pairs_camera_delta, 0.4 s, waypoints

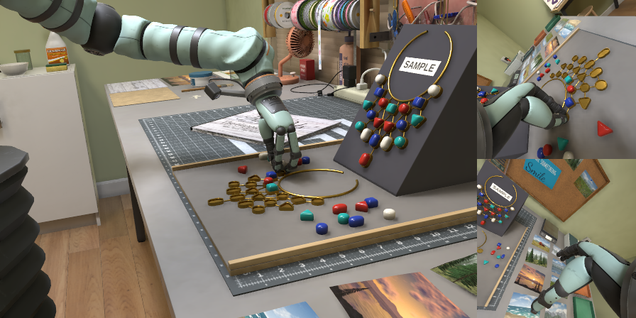R 20 -175 417, 7 95 30, 99 -4 -11, 81, tips 13 -10 103, 18 89 104, 3 90 105. L 68 10 807, 8 95 31, -50 -23 83, 3, tips 13 -31 105, 17 -41 105, 3 -52 105. Camera 286, -7 -95 -30

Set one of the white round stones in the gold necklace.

R: position x=+0 y=+0 z=+0 | L: position x=-1 y=-4 z=-2 grip=-3 thumb thumb_x=+0 thumb_y=-6 thumb_z=-2 index index_x=+0 index_y=-3 index_z=+0 middle middle_x=+0 middle_y=+2 middle_z=-1
